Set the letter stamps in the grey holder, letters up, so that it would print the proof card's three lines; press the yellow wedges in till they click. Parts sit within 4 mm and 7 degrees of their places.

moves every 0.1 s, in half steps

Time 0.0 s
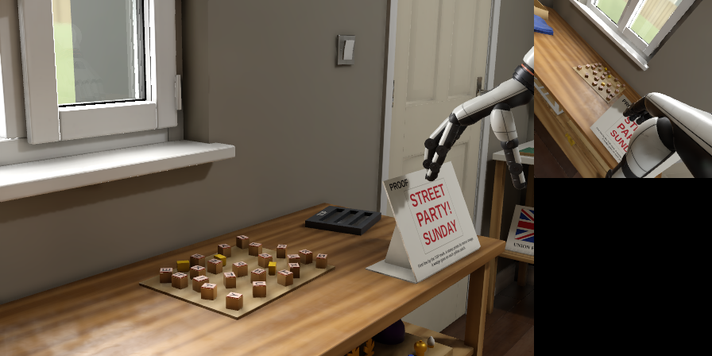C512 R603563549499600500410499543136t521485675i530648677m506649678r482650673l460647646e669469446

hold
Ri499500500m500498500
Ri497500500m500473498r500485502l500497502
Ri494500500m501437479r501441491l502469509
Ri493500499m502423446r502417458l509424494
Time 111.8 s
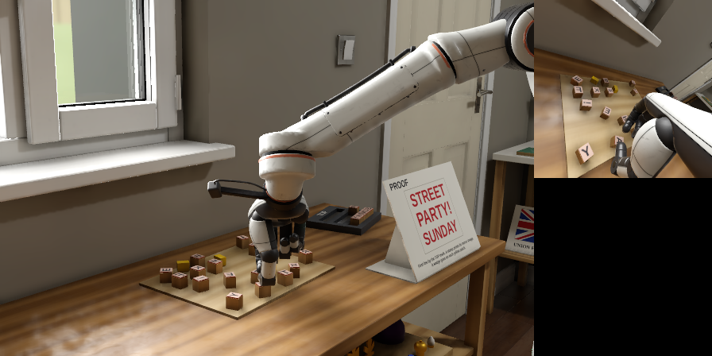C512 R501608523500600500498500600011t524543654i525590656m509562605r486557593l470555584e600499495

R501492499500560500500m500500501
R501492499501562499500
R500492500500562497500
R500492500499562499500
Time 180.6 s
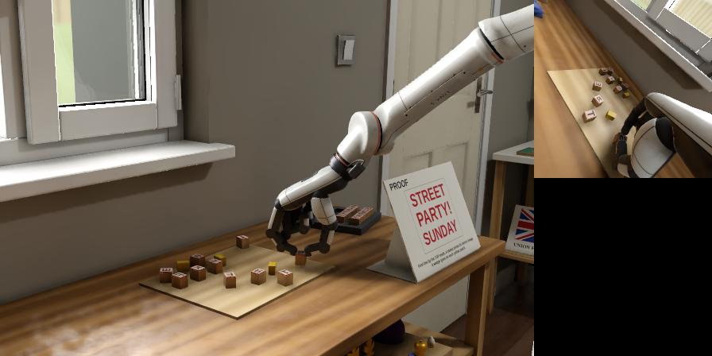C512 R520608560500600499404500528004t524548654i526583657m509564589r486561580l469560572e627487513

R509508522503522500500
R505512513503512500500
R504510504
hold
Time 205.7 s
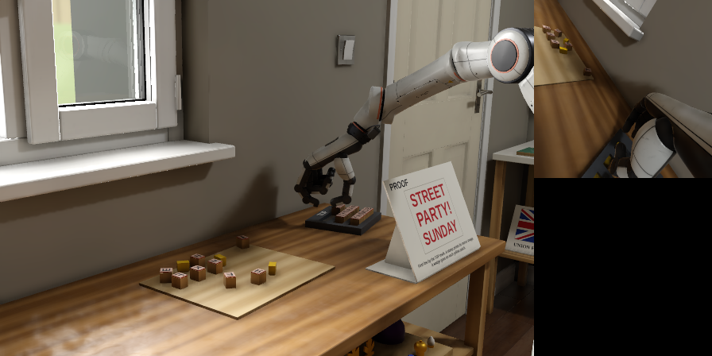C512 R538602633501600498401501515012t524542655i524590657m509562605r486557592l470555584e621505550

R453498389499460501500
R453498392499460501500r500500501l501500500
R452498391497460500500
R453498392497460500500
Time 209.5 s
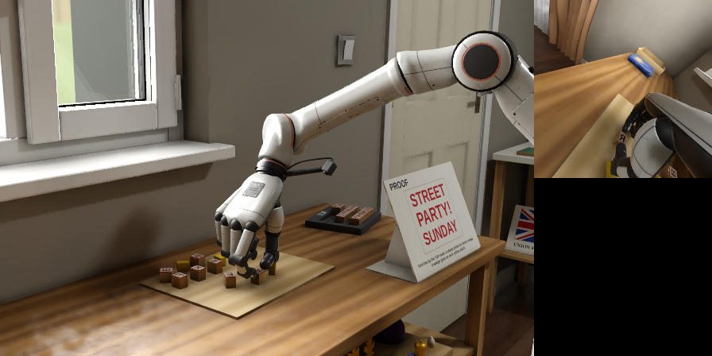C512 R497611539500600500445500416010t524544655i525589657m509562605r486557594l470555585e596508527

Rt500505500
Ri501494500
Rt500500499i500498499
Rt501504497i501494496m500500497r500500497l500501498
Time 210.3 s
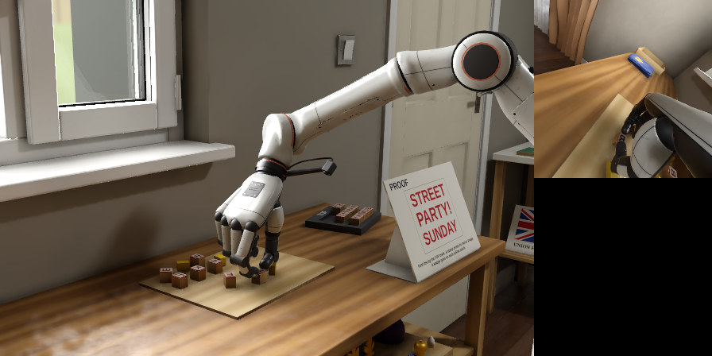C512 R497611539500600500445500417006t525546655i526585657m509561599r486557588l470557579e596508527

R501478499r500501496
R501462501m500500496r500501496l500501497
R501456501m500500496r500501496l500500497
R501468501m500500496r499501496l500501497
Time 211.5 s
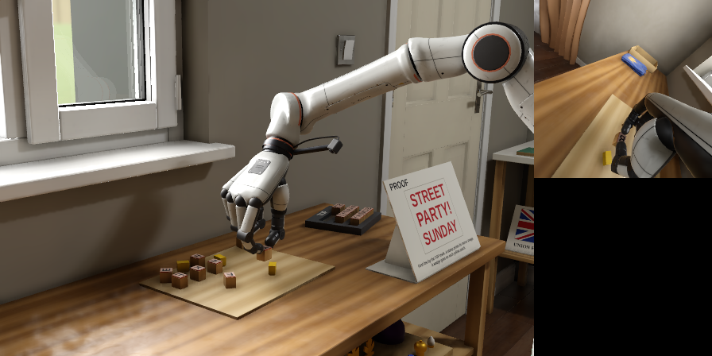C512 R501600547501600500438501422007t525546655i526585657m509563589r486560580l469559572e601504527

R539492592501530499500
R545496604503534497500
R548496609503538497500
R548498609504540496500
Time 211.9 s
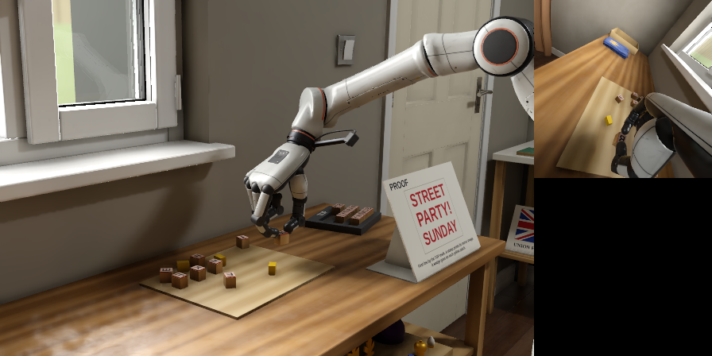C512 R510600570503600500419502441007t525546655i526585657m509563589r486560580l469559572e608502532

R548498612504540496500
R547498611504542496500
R547498611504542496500
R547498608504542496500
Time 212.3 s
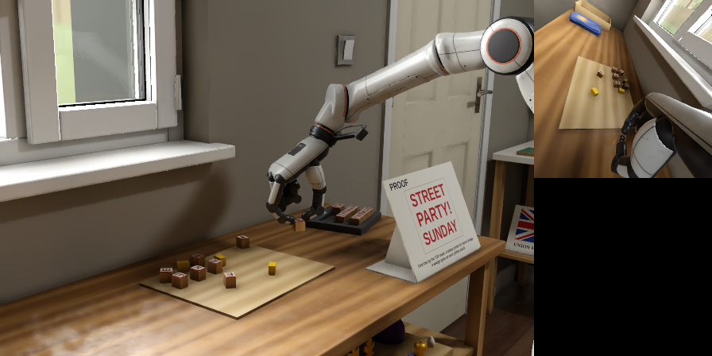C512 R521600595506600499405506470007t525546655i526585657m509563589r486560580l469559572e613501538

R547498611504544496500
R547498611504544496500
R548498612504544496500
R545498609503542494500
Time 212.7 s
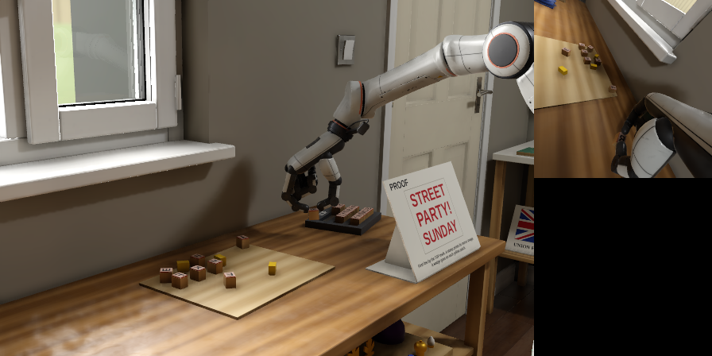C512 R531600619509600497400509503007t525546655i526585657m509563589r486560580l469559572e617503544

R547498611503540494500
R545498609501538496500
R547498611503538497500
R545502606503536497500
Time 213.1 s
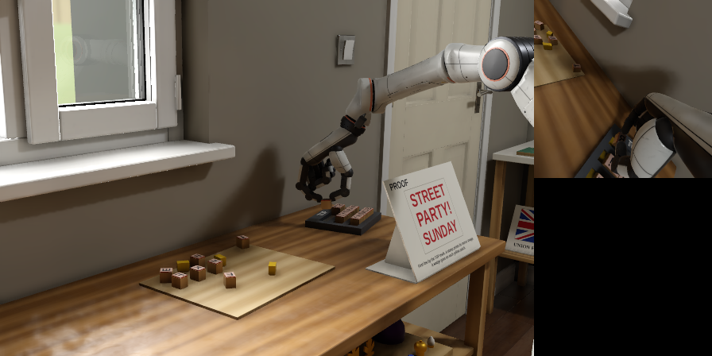C512 R540600640511599493405512528007t525546655i526585657m509563589r486560580l469559572e619510554

R538504591503528497500
R529508569503520497500
R517510541503512497500
R509512520504506498500
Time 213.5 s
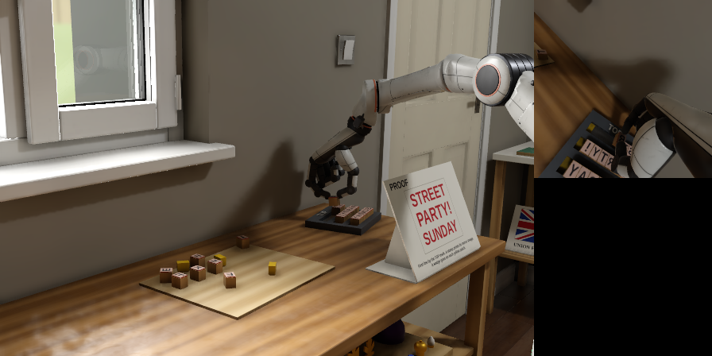C512 R547602656511599490412515544007t525546655i526585657m509563589r486560580l469559572e619518561

R502508504
R500500500
hold
hold
hold
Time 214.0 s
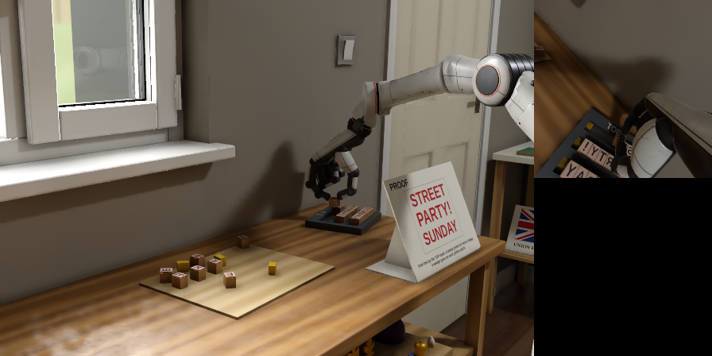C512 R548603657512599492412514545007t525546655i526585657m509563589r486560580l469559572e619518562

R500498497
R498498496t502513494r499501499
R500498494
hold
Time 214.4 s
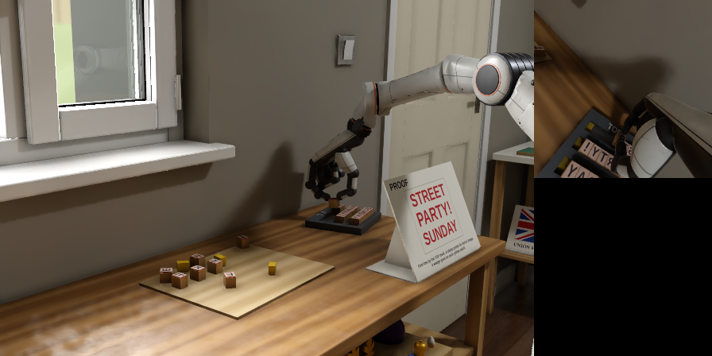C512 R547603656512599492412514545007t525546655i526585657m509563589r485561579l469559572e619518561

R500496497
hold
hold
R504508498500502500500
R506518497497504500500
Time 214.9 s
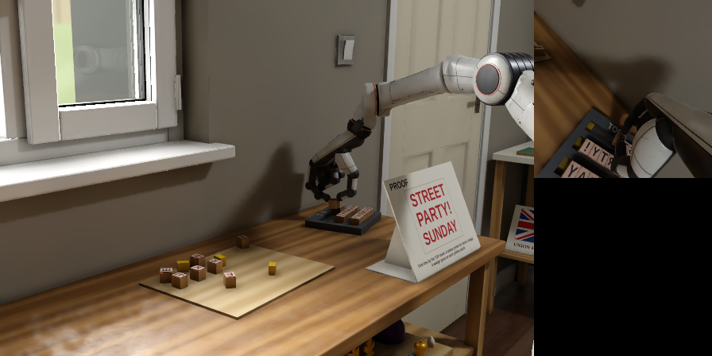C512 R548605656512599491412514546007t525546655i526585657m509563589r485561579l469559572e619517561

R504520498
R501512499500500500500
R497506500
R496504502501500501500
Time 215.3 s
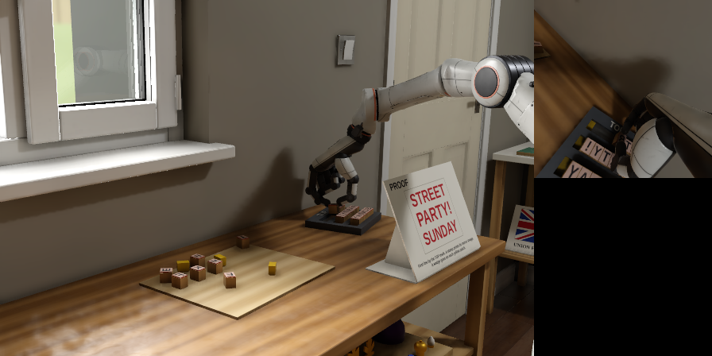C512 R547608657511599491412515546007t525546655i526585657m509563589r485561579l469559572e619519562

R500504500504500507500
R506504497507500513500
R510502498507500515500
R510502501506500514500
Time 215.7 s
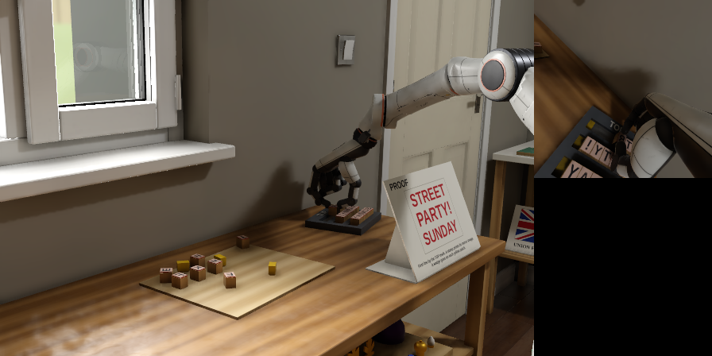C512 R548609657503600495412505546007t525546655i526585657m509563589r485561579l469559572e621515560

hold
hold
R503498497
hold
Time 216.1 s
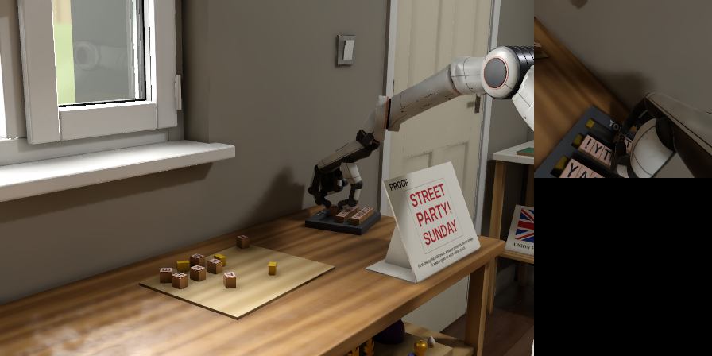C512 R548609657501600496411503546007t525546655i526585657m509563589r485561579l469559572e622514560

Rt501510495i501492496
Rt500503499i500497499
Rt500499500i500501500
Rt500498500
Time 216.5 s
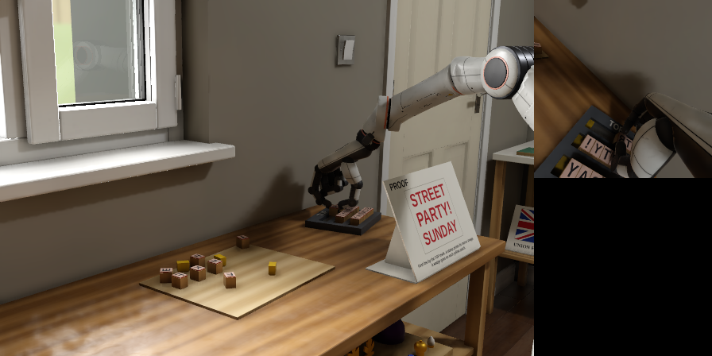C512 R548609657501600496411503546008t525545655i526585657m509563589r485561579l469559572e622514560

Rt500497500i500502500
Rt500498500i500503500m500499502r500499502l500499502
Rt500501500m500499508
Rm500499508r500497509l501497507
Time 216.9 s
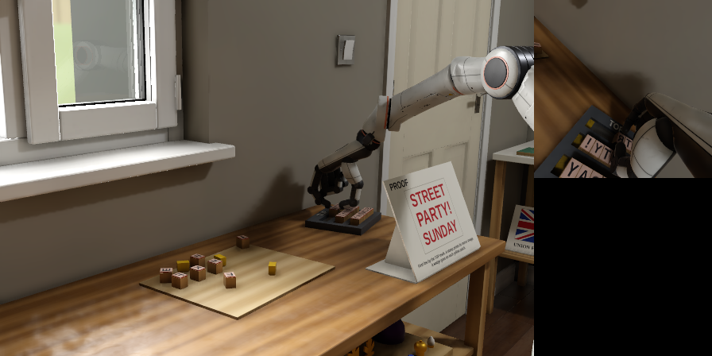C512 R548609657501600496411503546010t525544655i526588657m509562595r486559581l468558574e622514560

R500496497i499500500m500500509r500498506l501498505
R498486496t499501500m500500508l501498508
R497474489501502501500m500500507r500500503
R485468466501506501500m500500503l501499505
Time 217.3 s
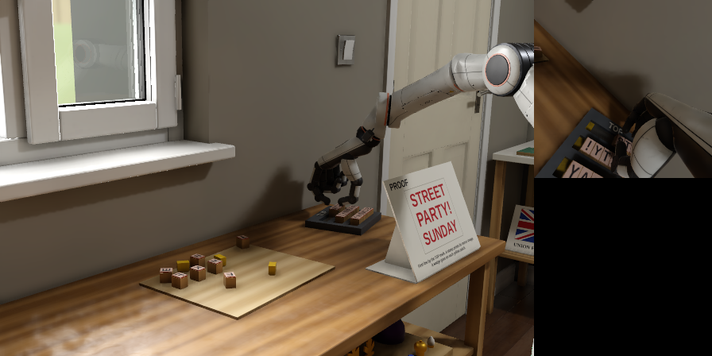C512 R548606656500600496412502548008t524545655i525588657m509562604r486558589l469555582e623513559

R472472440500510500500t500498499i500502499m500500502r500500503
R457480412501514499500r500500503
R449488397501516499500t500498500r500500503
R446494388503518500500r500500503
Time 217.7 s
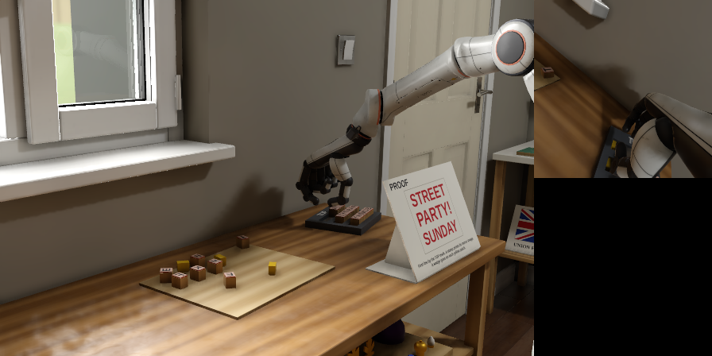C512 R539603639500600496417502556011t524544654i525590656m509562605r486557592l470555584e622502546

R449496391503518500500
R448496392501518499500
R449498397500518500500
R452498402500518500500
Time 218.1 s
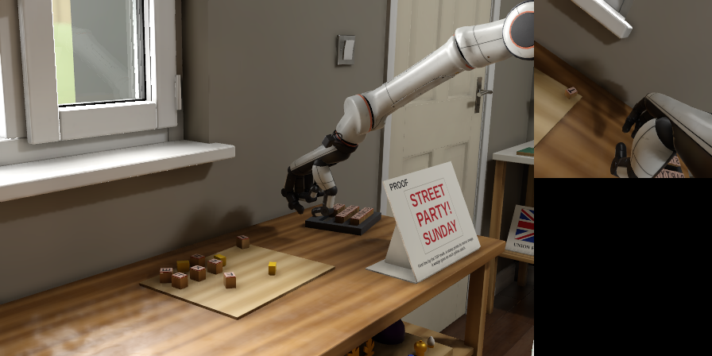C512 R526603614499600498427501569012t524543655i525590656m509562605r486557594l470555584e621495531

R455498405500518500500
R455498408500518500500
R454498404499518499500
R452498402500520497500
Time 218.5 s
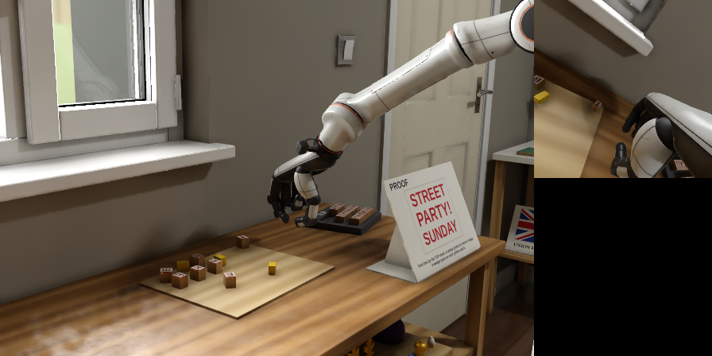C512 R517603596499600498436501577012t524543655i525590656m509562605r486557594l470555584e619492522

R451498398501520499500
R446498394500520500500
R446498391500522500500
R446500391501520499500
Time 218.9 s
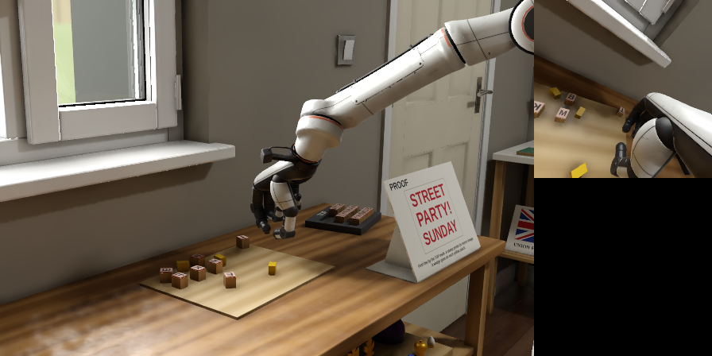C512 R504603570499600500452500587012t524543655i525590656m509562605r486557594l470555584e614492513

R448500390501520499500
R446500391499520499500
R446502394499518499500
R448506395499516499500
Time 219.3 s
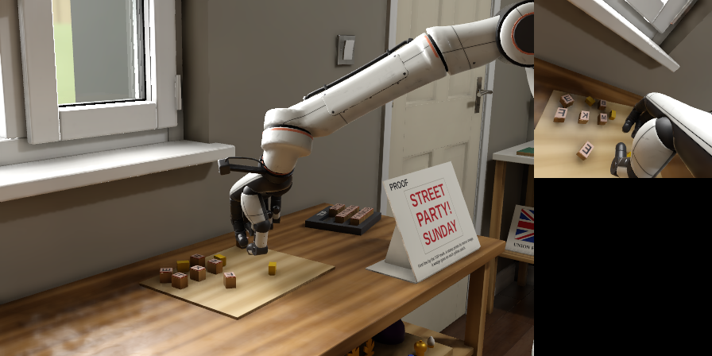C512 R493603549500600501464499593012t524543655i525590656m509562605r486557594l470555584e604497505

R458510413500512500500
R470514436500508500500
R483518462497504500500
R493516485497502500500
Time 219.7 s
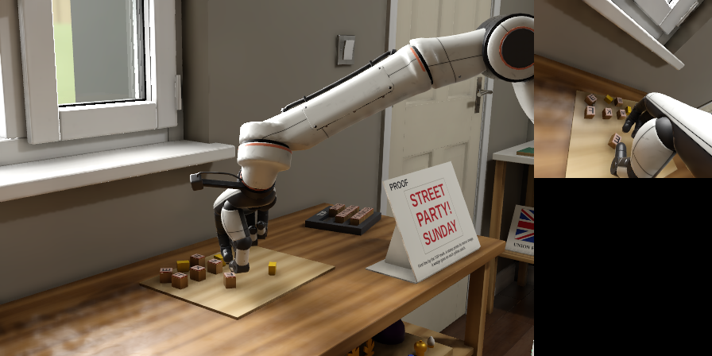C512 R486607534500600501471499596012t524543655i525590656m509562605r486557594l470555584e596502500

R500508497
hold
hold
R503498503
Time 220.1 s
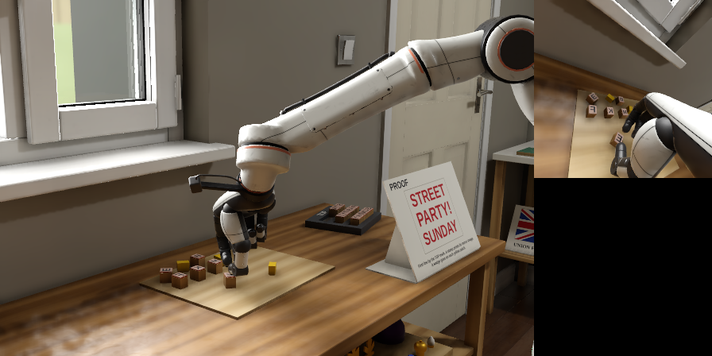C512 R486607533500600500471500596012t524543655i525590656m509562605r486557594l470555584e595503500

hold
hold
R504498504
hold
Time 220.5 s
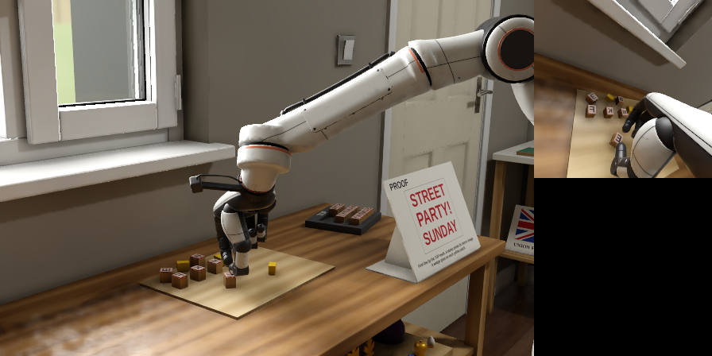C512 R486607534500600500471500596012t524543655i525590656m509562605r486557594l470555584e596502500

R503498503
hold
hold
R499508504499502501500
R496516504497502503500
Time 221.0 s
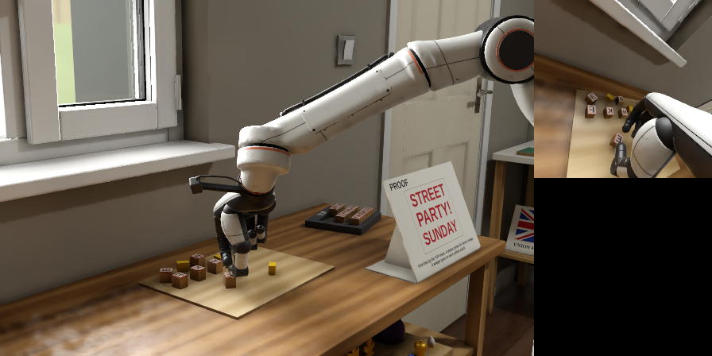C512 R486609534500600500472500596012t524543655i525590656m509562605r486557594l470555584e595503500

R497516503
R500510500
hold
R503500500
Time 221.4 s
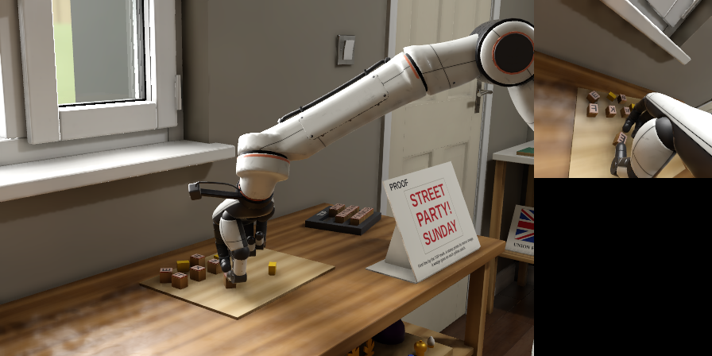C512 R485611534499600499472501596012t524543655i525590656m509562605r486557594l470555584e594504501

R501498501
Rt500503500i500498500
Rt500506500i500495500
hold
Ri500495500
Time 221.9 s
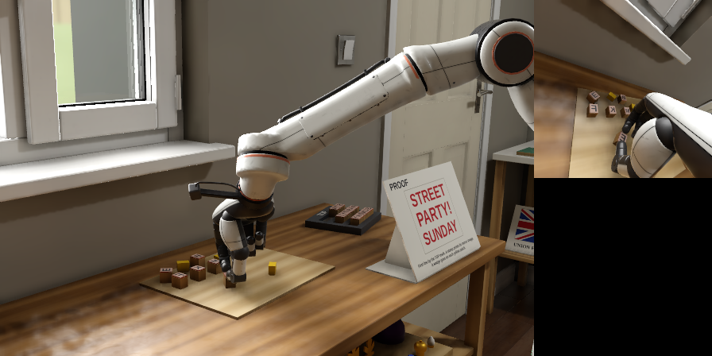C512 R485611535499600499472501596006t524547655i525587657m509562605r486557594l470555584e594504501

Rt500499499i500498499
Rt501504497i501494497m500500497r500500497l501501498
Rt502509495i502491495m500499495r500500496l501501496
Rt502511495i502490495r500500496
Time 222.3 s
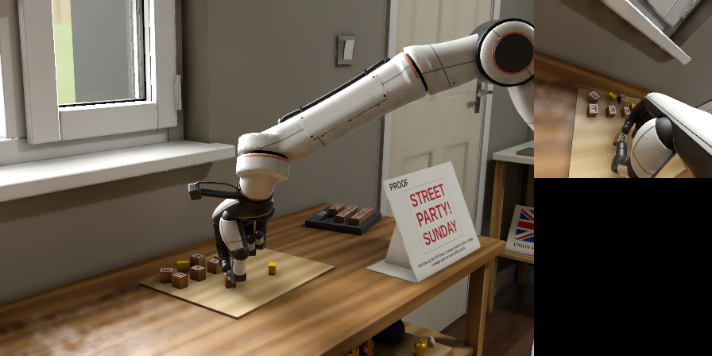C512 R485611535499600499472501596006t524546654i525586656m509562603r486557592l470556583e594504501

R503496500t501512495i502489495m500500495r500500496l501501496
R503488500m500500495r500500496l501501496
R503478500r500501496
R501462501m500500496r500501496l500501497
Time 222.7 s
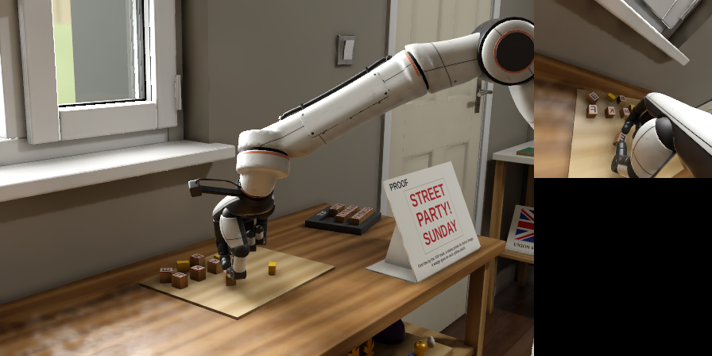C512 R485609534499600499472500596006t524547655i525586656m509561596r486558586l470557578e595503500

R503456503m500500496r500501496l500501497
R503468503
Rm500501496r499501497l500501497
hold
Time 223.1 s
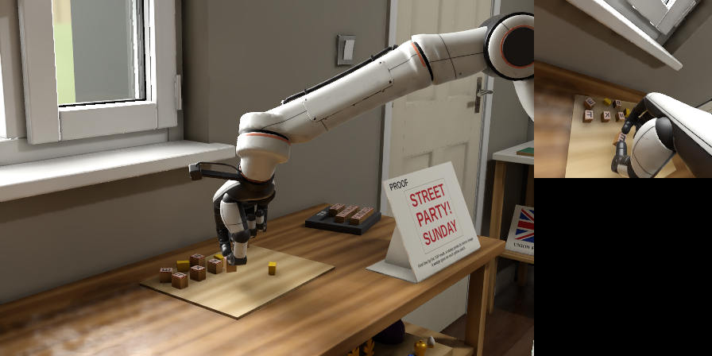C512 R485603535499600499472501596006t524547655i525586656m509561592r486559582l470558574e597502501

Rm500502498r499502498l500501498
R503496503
R507490513500498500500
R516484526500496500500m500501499r500501499
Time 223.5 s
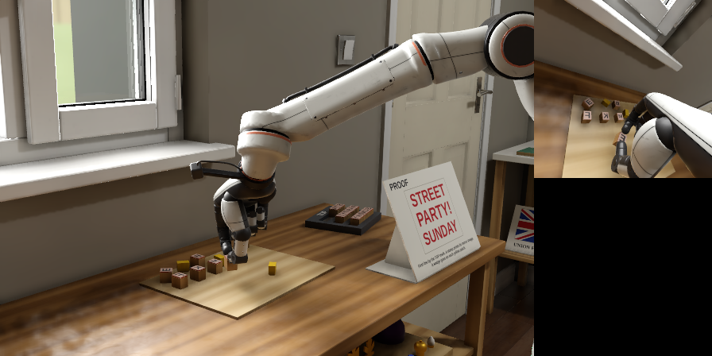C512 R486602536499600499471500596007t524547655i525586656m509563590r485560580l469559572e597501501

R528484549497492500500
R537488571497488500500
R549492593497484500500
R555494605496482499500
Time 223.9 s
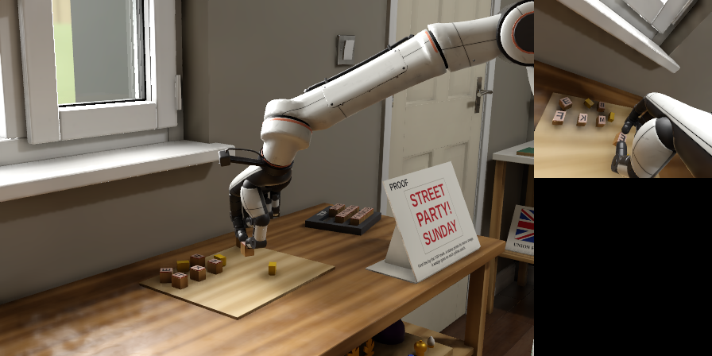C512 R495600553500600497461503592007t524547655i525586656m509564589r486561580l469559572e605496506

R558496613496480499500
R558496613497478500500
R560496612497478500500
R558496610497478500500
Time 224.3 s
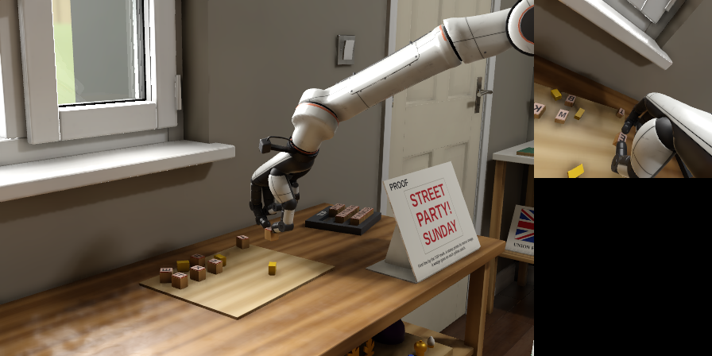C512 R507600577502600494446506584007t524547655i525586656m509564589r486561580l469559572e613493515

R560498614497476497500
R557498612497478497500
R558498613499478499500
R557498612499476499500
